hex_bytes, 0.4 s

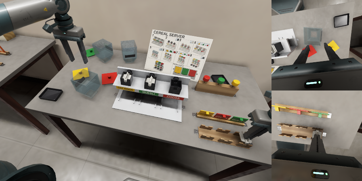R 505 578 239, 0 100 0, 97 0 -24, 2. L -299 407 579, 0 100 0, -97 0 23, 66. Base. Camera 641, 0 75 66, 100 0 0

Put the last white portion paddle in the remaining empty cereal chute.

9444B8545800800800FF28047FD7FC8008008007B2800800800
